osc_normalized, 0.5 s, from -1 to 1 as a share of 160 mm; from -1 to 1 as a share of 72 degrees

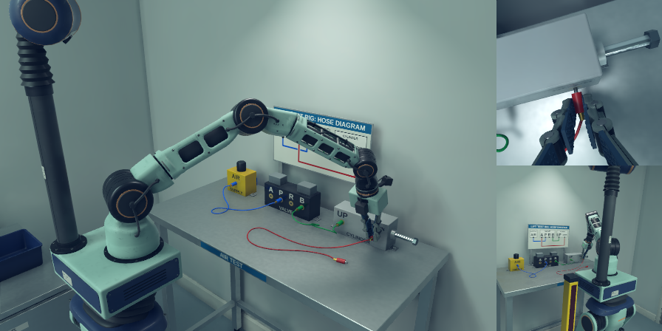R 667 -336 65, 34 0 -94, 0 -100 0, 12. Base. Camera -439 -867 738, 67 65 -35, 69 -72 -2

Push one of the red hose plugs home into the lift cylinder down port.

[0.125, 0.018, 0.016, -0.004, -0.026, -0.003, 1.00, -0.002, 0.000, -0.001]
